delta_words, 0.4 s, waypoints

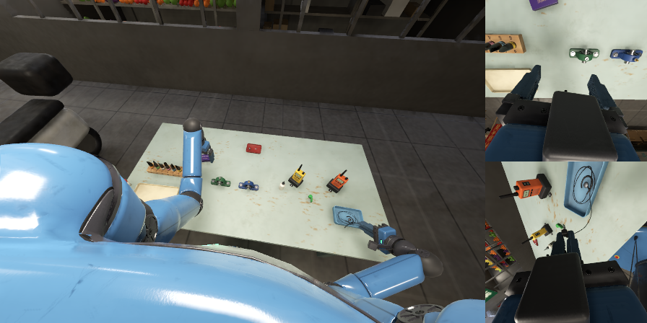R 541 761 168, -11 75 65, 17 66 -73, 9. L -211 708 506, 0 100 0, 95 0 -32, 94. Base. Camera 944, 0 83 56, 100 0 0

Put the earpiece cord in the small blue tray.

R left 18 down 35 away 88 tipnear 6 cw 11 tipleft 10 close 9 L right 0 B500500500
